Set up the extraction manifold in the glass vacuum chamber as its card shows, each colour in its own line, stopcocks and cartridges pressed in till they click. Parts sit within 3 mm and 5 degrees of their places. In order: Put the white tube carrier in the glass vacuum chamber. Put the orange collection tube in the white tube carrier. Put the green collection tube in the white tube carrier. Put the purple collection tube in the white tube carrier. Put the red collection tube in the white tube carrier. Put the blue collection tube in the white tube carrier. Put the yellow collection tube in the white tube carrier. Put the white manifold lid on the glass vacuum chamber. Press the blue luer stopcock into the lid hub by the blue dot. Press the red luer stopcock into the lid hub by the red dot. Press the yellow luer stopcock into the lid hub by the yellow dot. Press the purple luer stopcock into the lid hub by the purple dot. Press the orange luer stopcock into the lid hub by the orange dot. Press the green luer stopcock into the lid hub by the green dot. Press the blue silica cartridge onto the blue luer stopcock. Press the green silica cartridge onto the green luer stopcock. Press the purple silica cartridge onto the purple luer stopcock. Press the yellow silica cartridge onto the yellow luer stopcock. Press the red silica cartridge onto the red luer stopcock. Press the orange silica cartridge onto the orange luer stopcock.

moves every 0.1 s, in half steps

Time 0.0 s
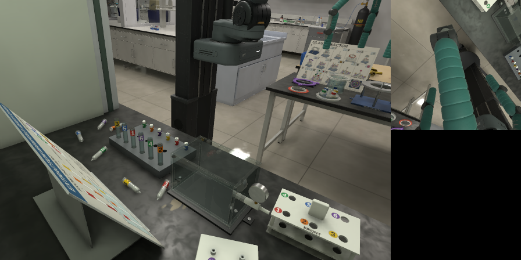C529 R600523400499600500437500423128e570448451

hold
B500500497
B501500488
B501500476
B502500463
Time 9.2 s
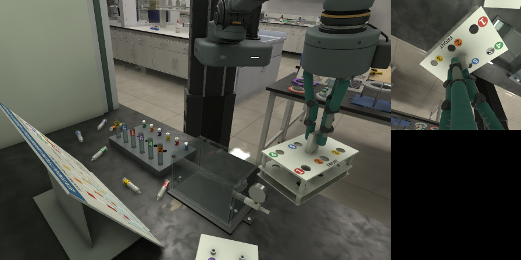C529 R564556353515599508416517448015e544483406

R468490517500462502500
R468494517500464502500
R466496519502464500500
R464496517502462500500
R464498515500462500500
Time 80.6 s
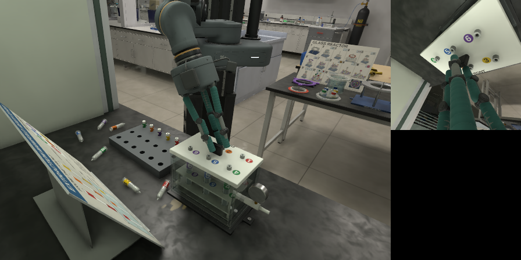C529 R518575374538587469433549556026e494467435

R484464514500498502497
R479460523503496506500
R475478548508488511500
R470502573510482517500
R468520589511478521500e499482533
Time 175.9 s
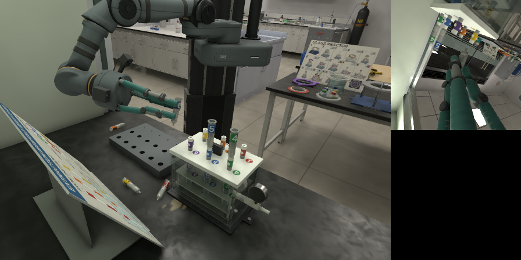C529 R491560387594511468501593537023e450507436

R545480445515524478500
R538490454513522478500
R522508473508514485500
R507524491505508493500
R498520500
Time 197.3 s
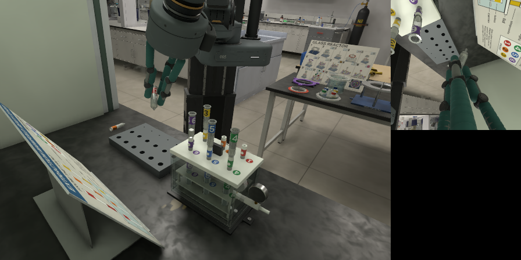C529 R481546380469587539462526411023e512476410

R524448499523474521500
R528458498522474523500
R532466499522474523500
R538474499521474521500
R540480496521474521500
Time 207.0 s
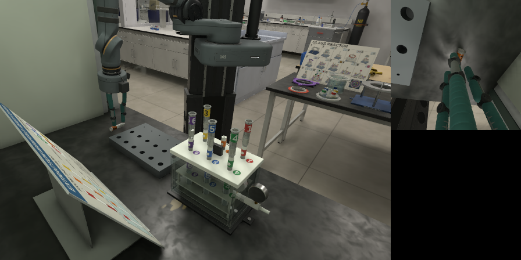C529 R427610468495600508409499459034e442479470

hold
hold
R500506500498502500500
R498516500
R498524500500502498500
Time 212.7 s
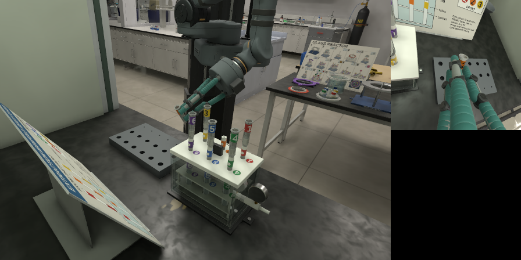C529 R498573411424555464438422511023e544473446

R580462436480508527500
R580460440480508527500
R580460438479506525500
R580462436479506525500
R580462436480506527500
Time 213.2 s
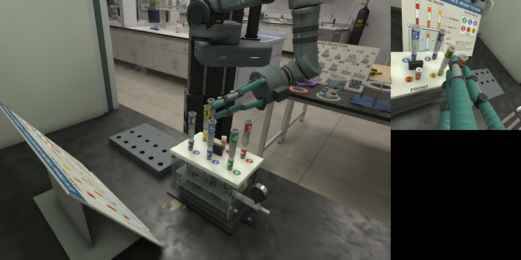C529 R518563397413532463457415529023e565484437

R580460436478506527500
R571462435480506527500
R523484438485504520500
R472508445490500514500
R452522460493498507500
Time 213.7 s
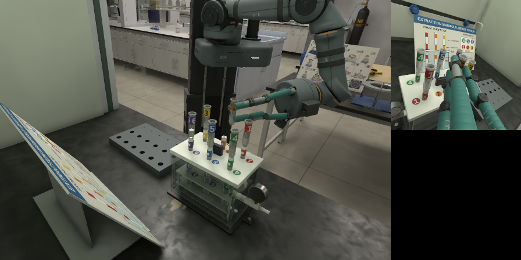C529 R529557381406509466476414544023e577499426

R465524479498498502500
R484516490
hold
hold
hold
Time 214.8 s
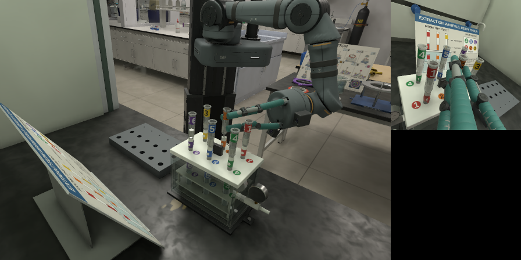C529 R525563379407506465477414545023e575505423

R500520500
R500522500
R500520498
hold
R500508498
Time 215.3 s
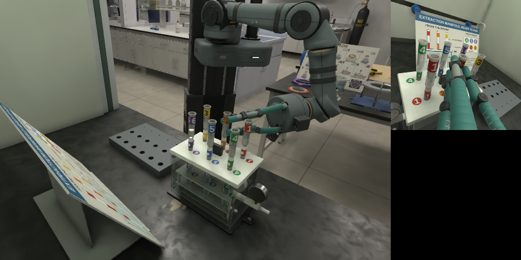C529 R525565379407504464478414546023e576509423

R498502498
R500500498
R500498500
R500496500
hold
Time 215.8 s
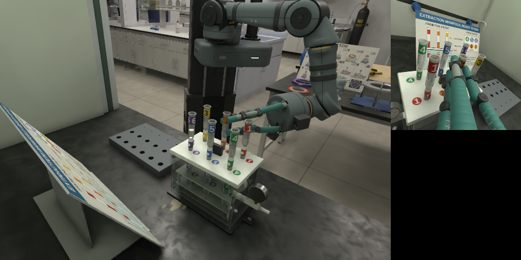C529 R525565379407507464477414545023e575507423

hold
hold
hold
hold
R502500500500500500511
hold
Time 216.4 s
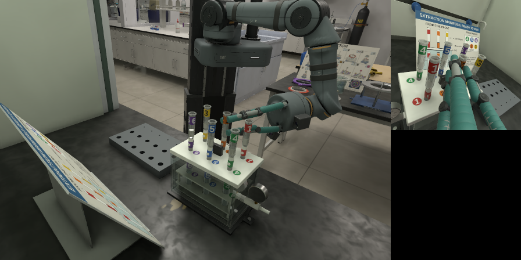C529 R525565379407507465477414545028e575506423

hold
hold
hold
hold
R511500506
R526498510
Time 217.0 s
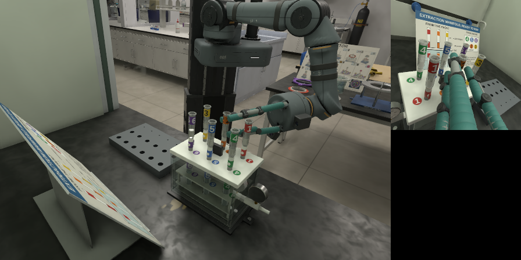C529 R525565379407507465477414545034e576507423

R540488514
R547476517
R558458522
R564442525500500500536
R568436524
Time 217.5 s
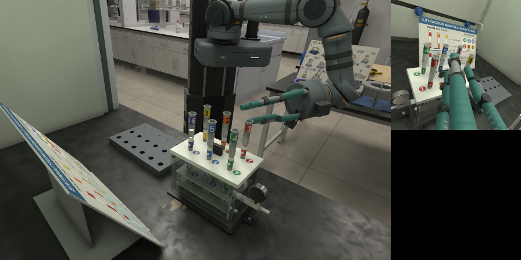C529 R540556384407507464476414545034e585500429

R562440523
R547454517
R528472512
R513486506
hold
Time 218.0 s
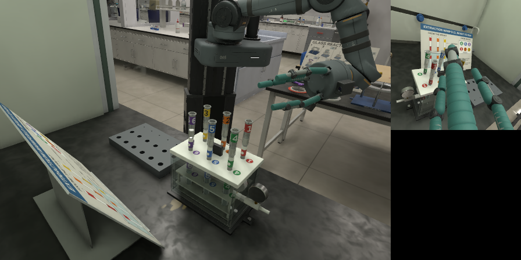C529 R550546389407507464476414545067e591492434

hold
hold
hold
hold
hold
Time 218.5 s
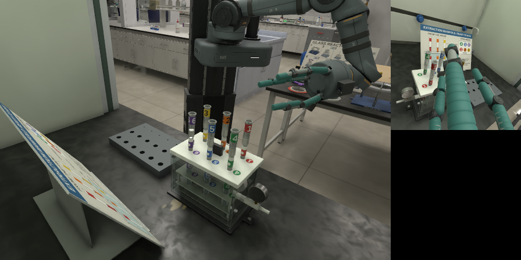C529 R551545389407507464477414545070e591492434

hold
hold
hold
hold
hold
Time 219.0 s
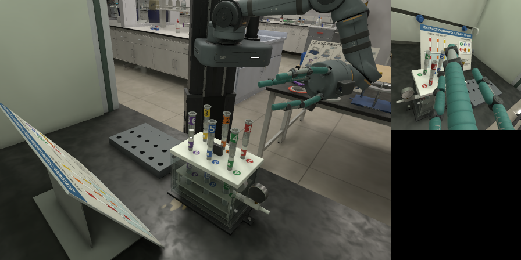C529 R551545389407507464477414545070e591492434

done
